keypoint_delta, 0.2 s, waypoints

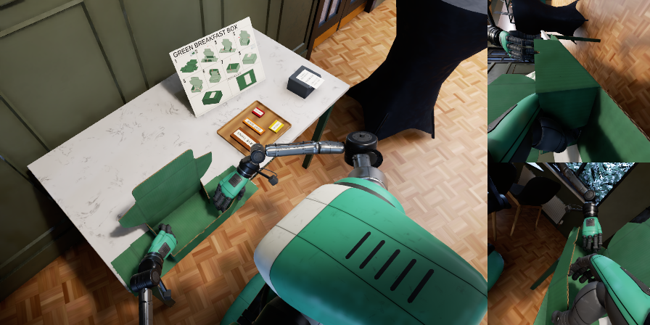R -14 1019 466, -10 99 -10, -73 -14 -67, 64, tips 17 7 125, 21 86 125, 4 87 125, -13 88 121, -27 90 109. L -261 1059 343, -49 69 53, -73 0 -68, 0, tips 19 -40 124, 25 -52 123, 9 -52 122, -13 -70 122, -27 -71 109. Base. Camera 1864, 3 85 53, 100 -3 0

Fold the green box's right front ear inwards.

R489501507498500509513499482t498500500i500500500m500500500r500500500l500500500 L499512499501501499501501499t507471486i495516492m497509495r500500500l500500500 B500500500
